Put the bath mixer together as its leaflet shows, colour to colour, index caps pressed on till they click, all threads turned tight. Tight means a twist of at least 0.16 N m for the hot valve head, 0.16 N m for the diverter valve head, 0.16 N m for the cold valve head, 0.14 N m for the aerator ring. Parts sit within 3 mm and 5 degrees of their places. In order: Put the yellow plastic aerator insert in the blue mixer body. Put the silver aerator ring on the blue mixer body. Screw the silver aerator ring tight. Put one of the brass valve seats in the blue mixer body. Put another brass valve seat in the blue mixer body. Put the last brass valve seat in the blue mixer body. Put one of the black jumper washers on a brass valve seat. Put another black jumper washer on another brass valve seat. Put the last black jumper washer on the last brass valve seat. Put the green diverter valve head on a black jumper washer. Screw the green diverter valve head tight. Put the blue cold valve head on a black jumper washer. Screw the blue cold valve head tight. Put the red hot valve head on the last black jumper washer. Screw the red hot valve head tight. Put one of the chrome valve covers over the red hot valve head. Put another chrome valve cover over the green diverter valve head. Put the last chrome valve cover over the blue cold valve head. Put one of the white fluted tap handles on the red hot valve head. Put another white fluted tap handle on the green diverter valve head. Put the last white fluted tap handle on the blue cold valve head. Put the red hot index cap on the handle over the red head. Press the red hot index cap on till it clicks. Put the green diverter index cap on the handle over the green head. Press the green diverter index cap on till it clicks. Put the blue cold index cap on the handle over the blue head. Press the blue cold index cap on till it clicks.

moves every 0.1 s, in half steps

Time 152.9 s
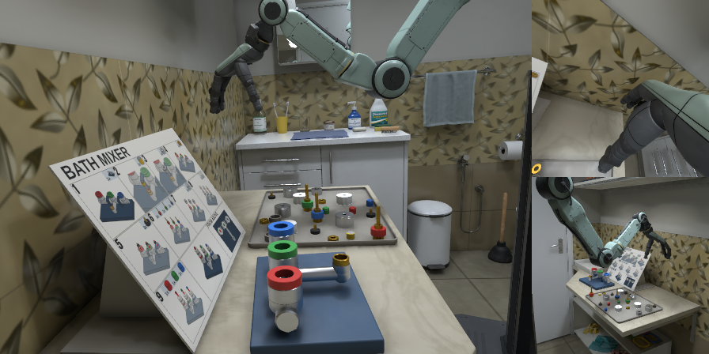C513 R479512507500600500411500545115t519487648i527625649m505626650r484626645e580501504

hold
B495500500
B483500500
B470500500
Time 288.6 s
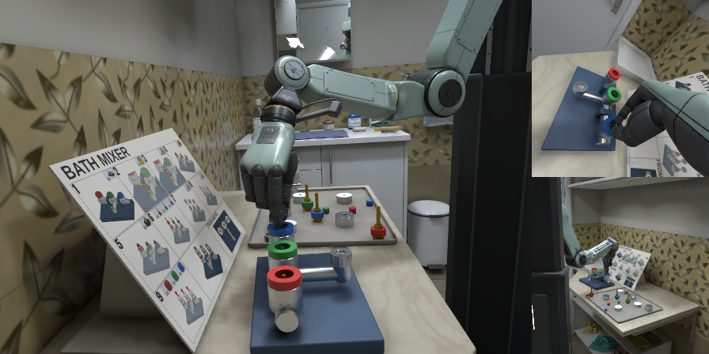C513 R502556406499600504459504409001t519540648i522567649m508554576r486552567e591511458

Rt500494500i498512500m500500505r500497507
Rt500498500i498512500m500497506r500497508
Rt500501500m500499507r500499507
Rt500502500i499504501m500501505r500500505
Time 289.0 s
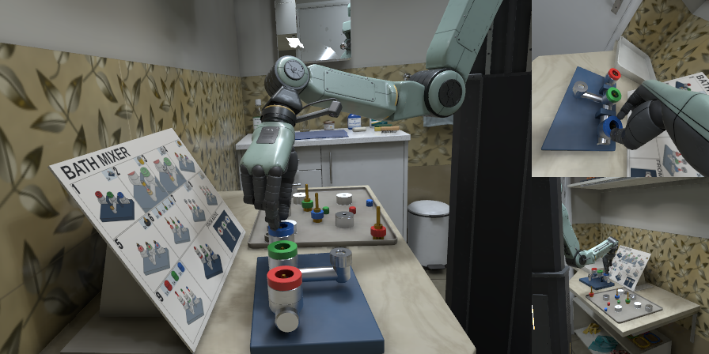C513 R502557406499600504459504409010t519537648i520580649m508552584r487549577e591511458

Ri500497501m500501505r500500503
R500500500i501495500m500500503r500500502
Ri501495500m500500503
R501498502m500500502
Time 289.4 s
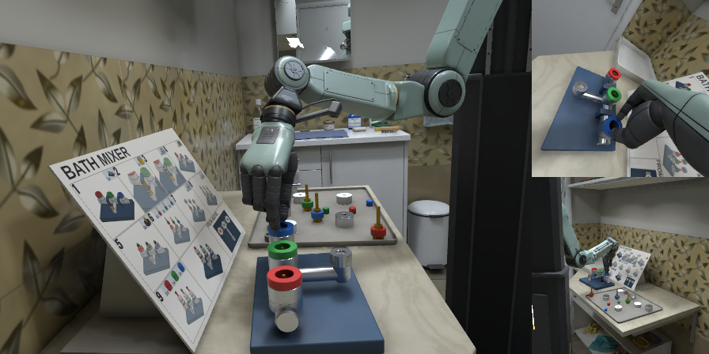C513 R502557406499600504459504409008t519538648i521577651m508552588r486549579e591511458

R503490512497500499500i500497500
R506480524496500500500i500496499
R508478529496500500500
R506480525495498498500i500500499
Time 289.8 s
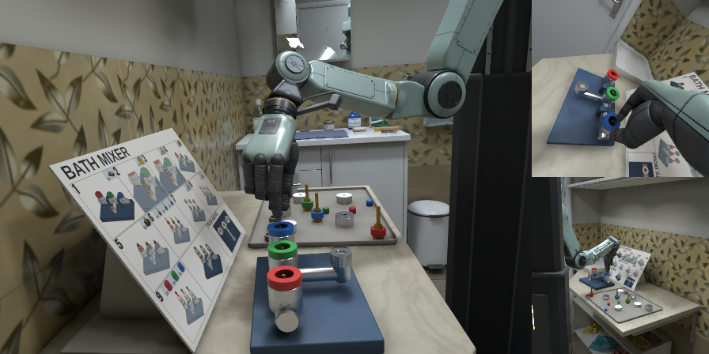C513 R503553411500600501460501409006t519538648i521574650m508552589r486549580e593511460

R504488514i500501500
R500496504
hold
hold
hold
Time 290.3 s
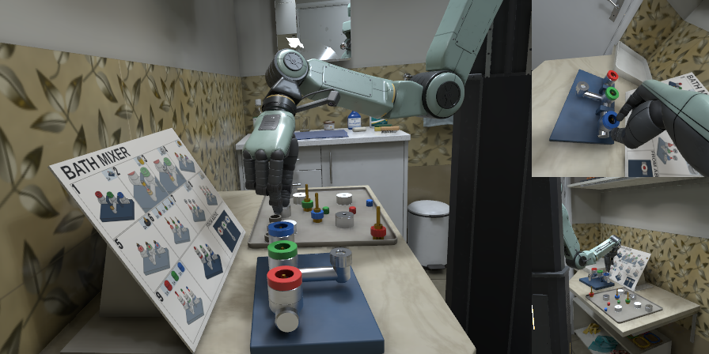C513 R503552412500600500460500408007t519538648i521575650m508552589r486549580e592511461

Rt500495501i500508502m500500505
Rt500480503i499524503m499502523
Rt500467502i505538501m497526548
Rt500458498i508532499m499560551
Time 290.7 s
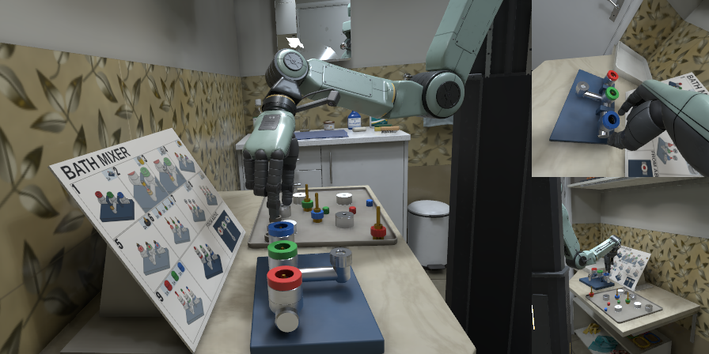C513 R503552412500600500460500408041t519518651i521600653m507557618r486549580e592511461

Ri508523497m501560532
Rt500483497i505513497m503539509
Rm502521500
hold
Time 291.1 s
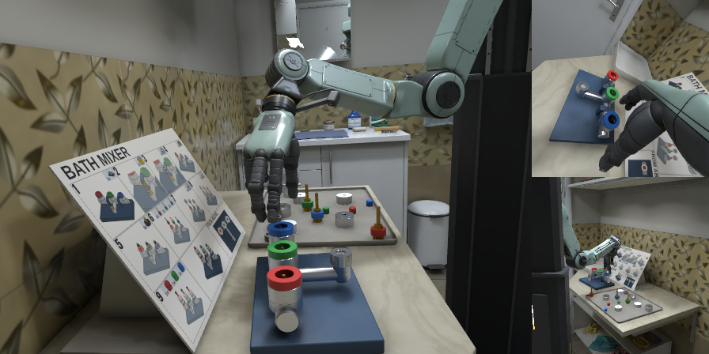C513 R503552412500600500460500408112t519488648i530623650m508617650r486549580e592511461

Ri501503499
hold
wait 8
R501500502t500503501i500501500m500499500
R504494516t500508501i500497500m500496500
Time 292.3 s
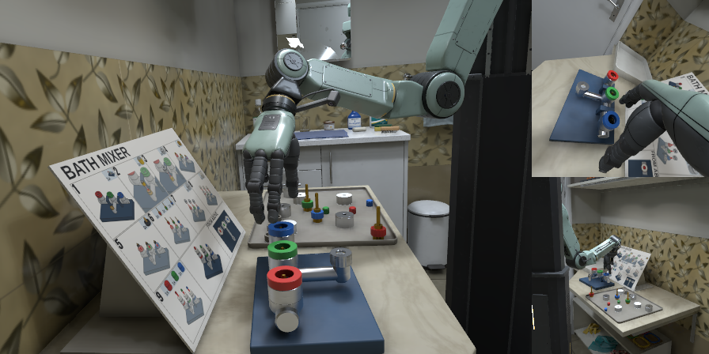C513 R503552412500600500460500408115t519488648i531623650m508626650r486549580e593511461

R509488535t500511501i500493500m500492500
R514490559t500511500i500491500m500490500
R520498578t500510500i500491500m500490500
R523502590500498500500t500510500i500490500m500490500
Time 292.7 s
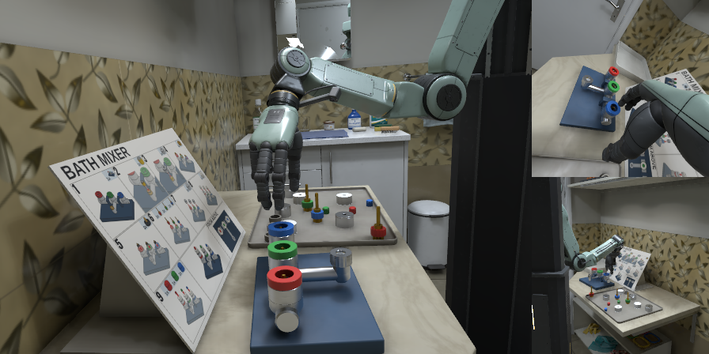C513 R506550424500600500460500408092t519502649i530613650m508614650r486549580e596513466

R524504596t500511500i500490500m500490500
R524508598t500511500i500490500m500489500
R524510598502498499500t500511500i500490500m500489500
R524510598t500509500i500489500m500489500
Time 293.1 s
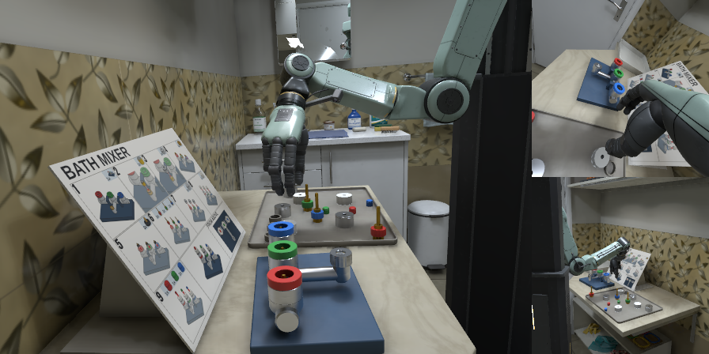C513 R512551446499600499461499408065t519516649i530599650m508600650r486549580e602516472

R525512600501498497500t500509500i500489500m500489500
R524514598t500507500i500495500m500490500
R524514598502498499500t500502500i500495500m500495500
R524518596t500502500m500497500
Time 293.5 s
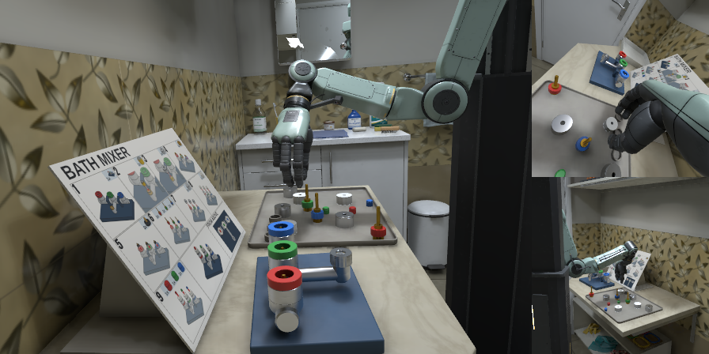C513 R517554468499600499463499407045t519524649i530589650m508588650r486549580e605516478

R523522595i500497500r500500499
R521528591502498499500t500501500r500499500
R520532583
R515538561r500500501
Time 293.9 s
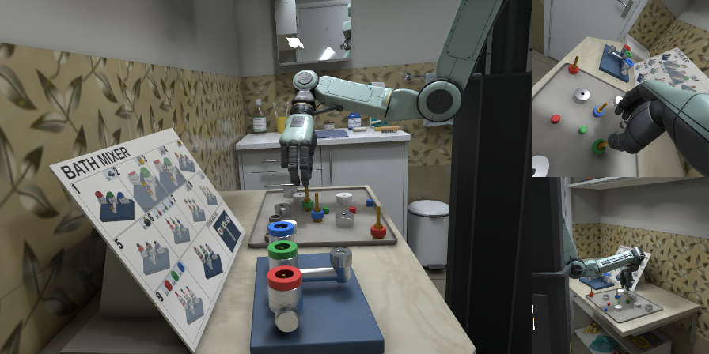C513 R522560488499600499464499407042t519525649i530587650m508587650r486548579e606516484

R509540542502498499500
R505534522
R501526506
R500514500502500499500
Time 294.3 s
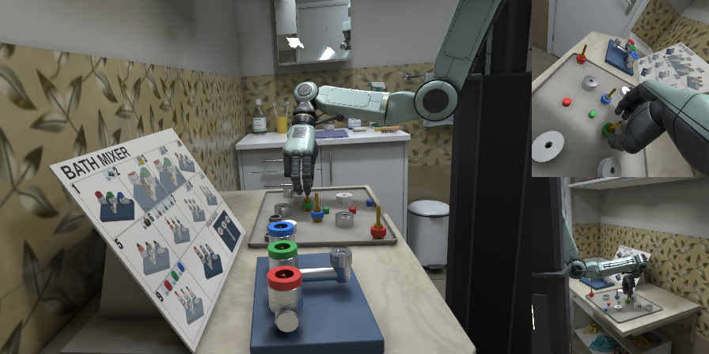C513 R523568494499600499464499407042t519525649i530586650m508587650r486548580e606516485

hold
hold
hold
hold
R500516500
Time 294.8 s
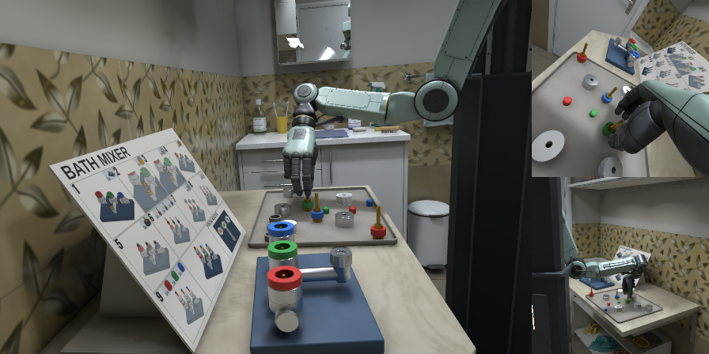C513 R523568494500600500465500406042t519525649i530586650m508587650r486548580e606516485

R500532500
R500536500
R500534500
R500526500
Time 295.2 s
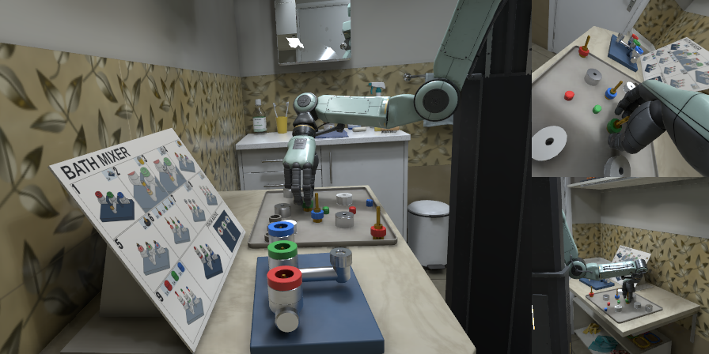C513 R523576494500600500465500406042t519525649i530586650m508587650r486548580e606516485

R500518500
hold
hold
Rt500502500i500498500m500499500
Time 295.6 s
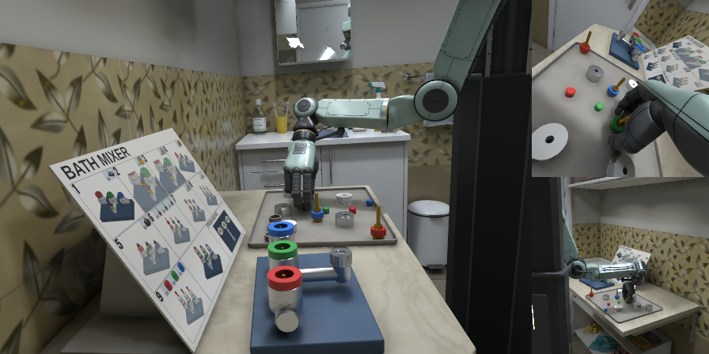C513 R523578494500600500465500406042t519525649i530586650m508587650r486548580e606516485

Rt500506500i500494500m500495500
R500502500t500509500m500492500
Rt500505500i500494500m500490500
Rt500505500i500494500m500495500
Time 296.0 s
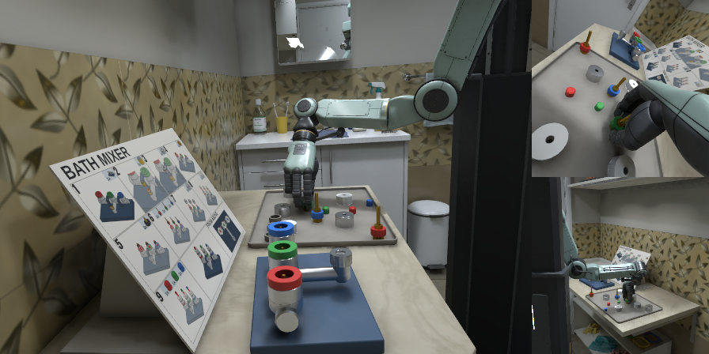C513 R523578494500600500465500406028t520533649i530580650m508579650r486548580e606516485

Rt500501500i500499500m500501500
Rt500505498i500498499m500499499r500500499
Rt501510497i500496498m500497498r500500496
Rt501512497i499494498m500495498
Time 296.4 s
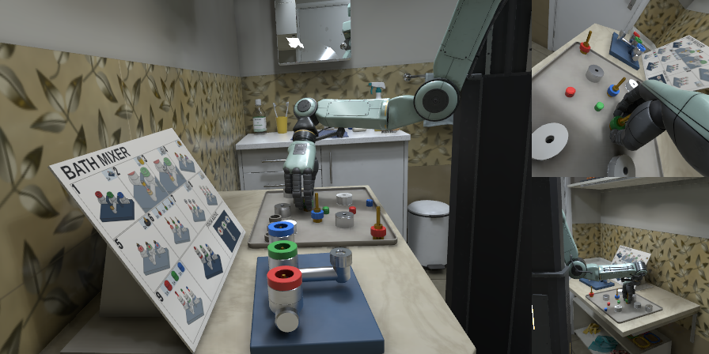C513 R523578494500600500465500406025t519534648i531579650m508578649r486548579e606516485

Rr500500496
Ri499494499m500495499r500500497
Rr500500497
Rr500501497
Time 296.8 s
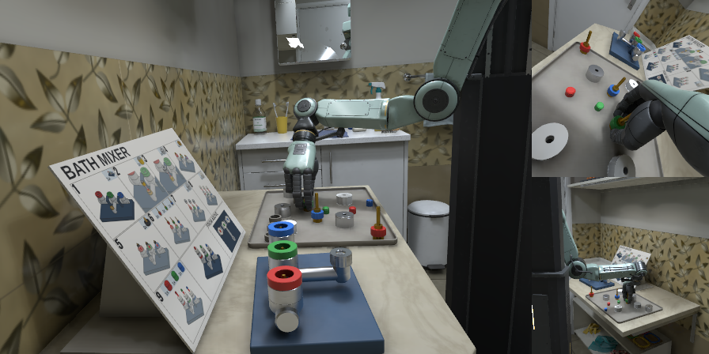C513 R523578494500600500465500406023t520535648i531578650m508577649r487549574e606516485

R500496500r500501497
R500482500500496500500
R500466496500490500500r500501497
R498446486500484500500
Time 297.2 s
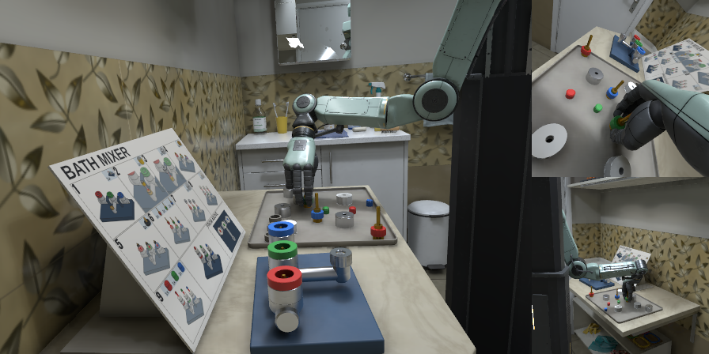C513 R523574494500600500468500405023t520535648i531578650m508577649r486550570e605515485

R495432472500482500500
R489432448500480500500r500501498
R483442425499480498500
R481454410499480498500
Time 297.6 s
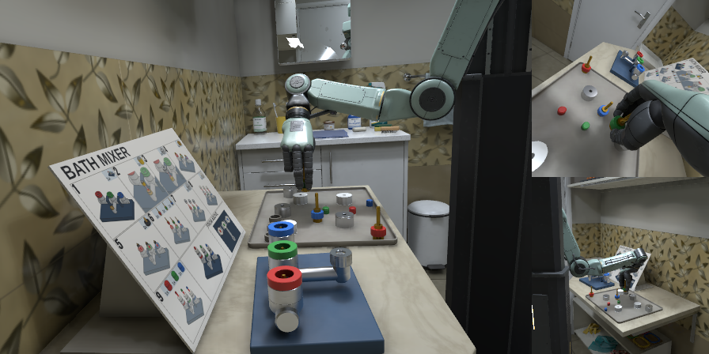C513 R521560483499600500482500402023t520535648i531578650m508577649r486551568e601514483

R482466406499480498500
R481474404500480500500
R480478402498480501500
R481482399497480499500
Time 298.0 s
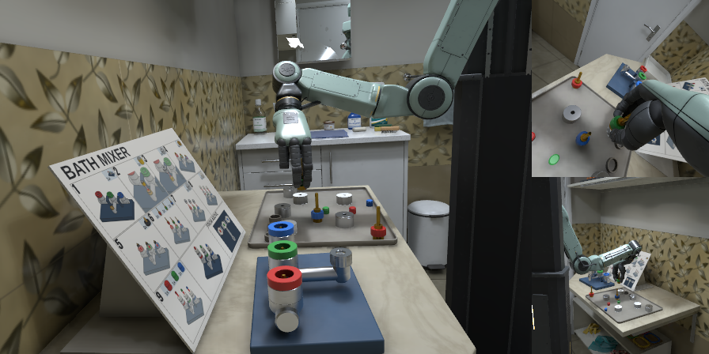C513 R517554461500600501498501400023t520535648i531578650m508577649r486551567e595513477

R481486399497480499500
R479488400498480501500
R479490400498480501500
R479492400498480501500
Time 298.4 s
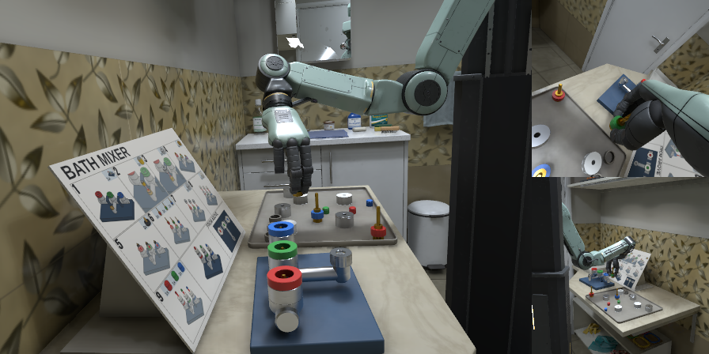C513 R512551438500600501514501401023t520535648i531578650m508577649r486551567e587509470

R479494400498480501500
R479494400498480501500
R479496400498482501500
R481498399498482501500
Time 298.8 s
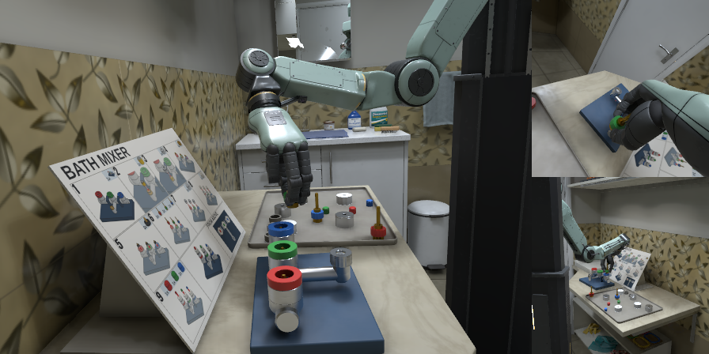C513 R508550419500600501528501404023t520535648i531578650m508577649r486551567e578503460

R481498399498480501500
R481500404498480501500
R480502411498480501500
R484504426498480501500
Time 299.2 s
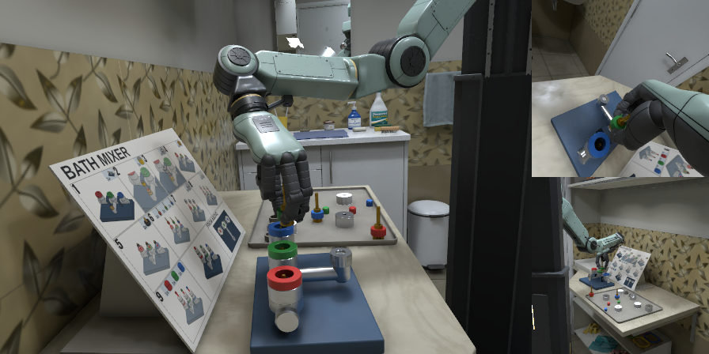C513 R504551394501600501544500410023t520535648i531578650m508577649r486551567e567492447

R488506442498482501500
R493508462499486503500
R493508479499490503500
R498506490498494501500
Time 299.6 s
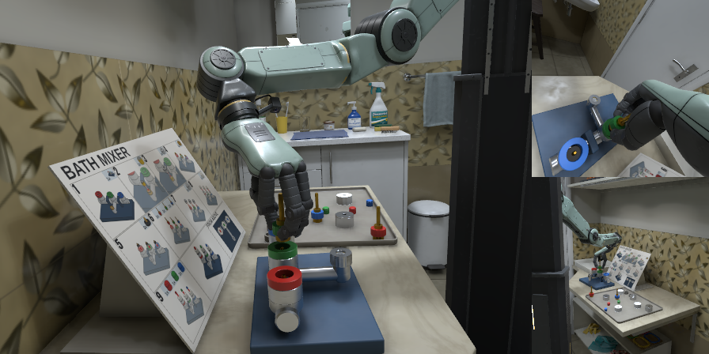C513 R502553385500600501554500416023t520535648i531578650m508577649r486551567e559481440

hold
hold
hold
hold
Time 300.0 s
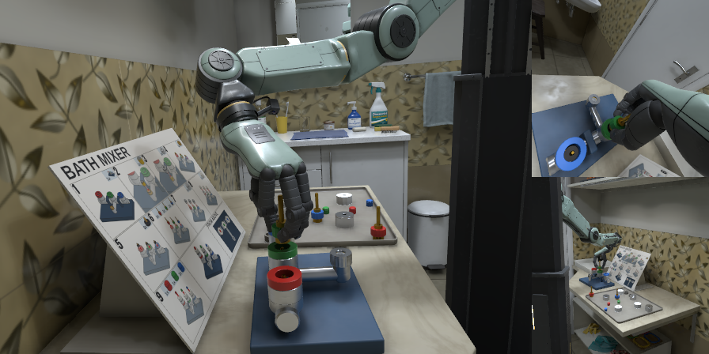C513 R502553384500600500555500416023t520535648i531578650m508577649r486551567e559481440

R498506501
R496512502t502510498i499493498m499495498
R498512501
R499510498
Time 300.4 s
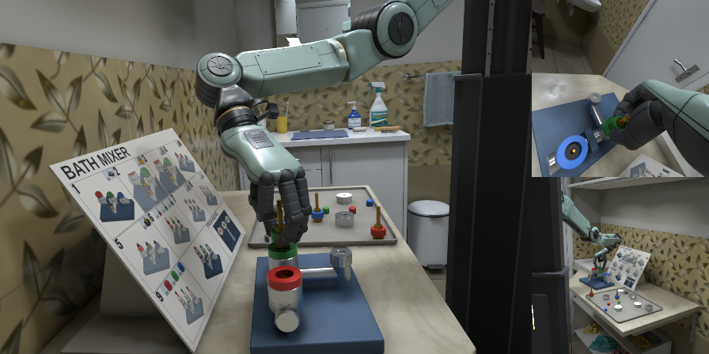C513 R502555385500600500555500416023t520535648i531578650m508577649r486551567e558480439

hold
R500504500
hold
hold
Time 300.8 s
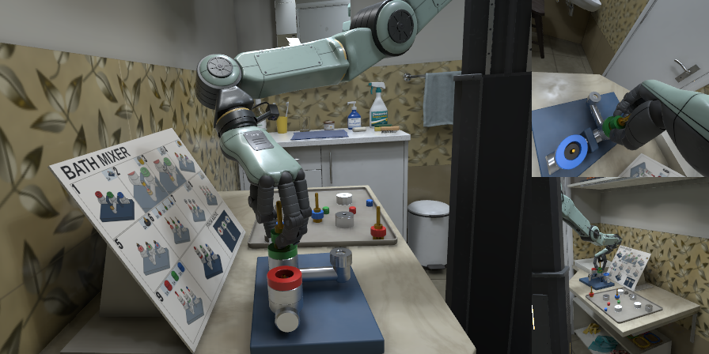C513 R501555384500600500555500416023t520535648i531578650m507576649r486551567e558479439

R501504502500518500500t501513497i499493498m500495498
R501504502500536500500i499492498
R503502501500542500500
R502500499500542500500
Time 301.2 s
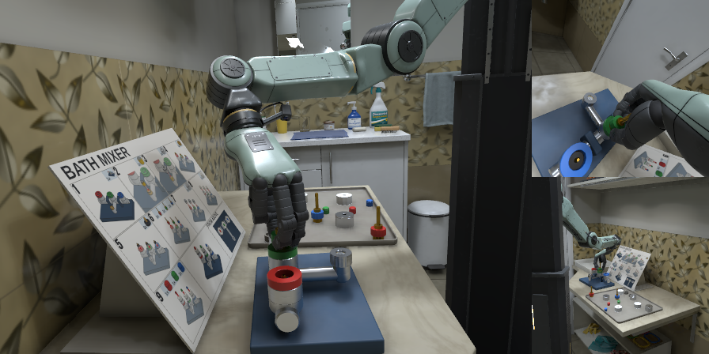C513 R502556384500600500535500406023t520535649i531578650m507576649r486551567e565489443

R500502500500544500500
R500502500500556500500
R502502499498568501500
R500500500499570503500
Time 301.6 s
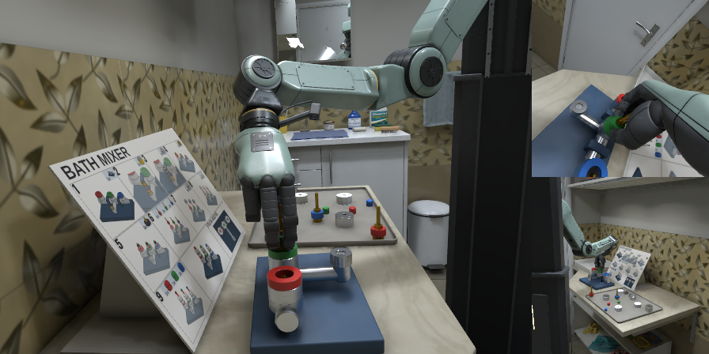C513 R502556385501600500493500400023t520535649i531577650m507576649r486551567e578501448

R500500500501568502500
R499502498500566500500
R499502498500566500500
R499500498500564500500
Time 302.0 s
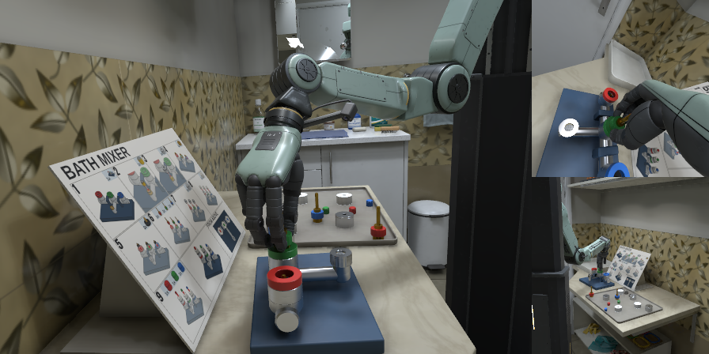C513 R502556385501600500444500417023t520535649i531577650m507576649r486551567e591509450

R499500498501560502500
R499502498501560502500
R499502498500560500500
R499500498500560500500
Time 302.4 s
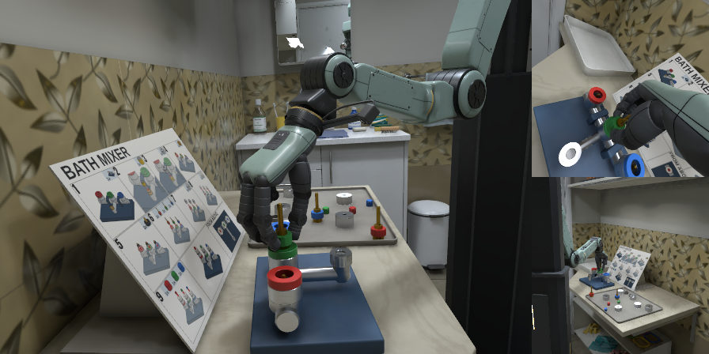C513 R502556385500600499413500451023t519534649i531577650m507576649r486551567e598512449

R498500496503562501500
R498500496503562501500
R497500497502562499500
R497500499502562499500t503515496
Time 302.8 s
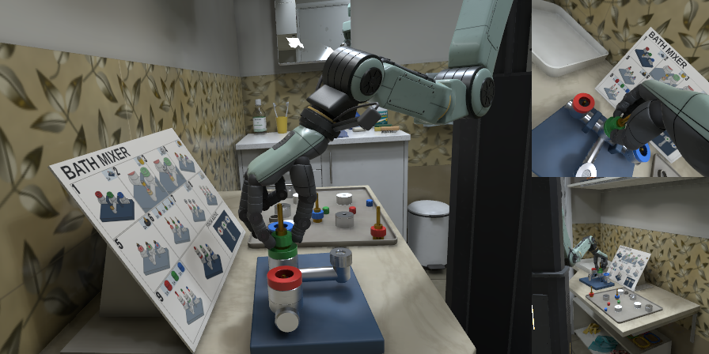C513 R502556384500600499400500497023t519534649i531576650m507576649r486551567e599511443

R497500499502564499500
R497500497502570499500
R497500497502572499500
R497500497502572499500
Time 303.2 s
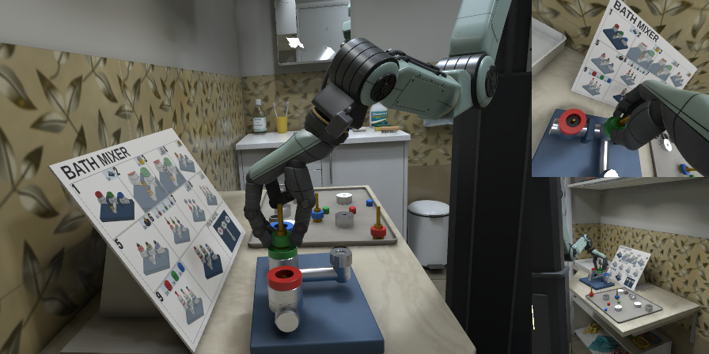C513 R502556384500600499409500541023t518534649i531576650m507576649r486551567e594505433

R497500499502570499500
R497500499502568499500
R497500499502558499500
R497500499501544497500t506515496m501496499
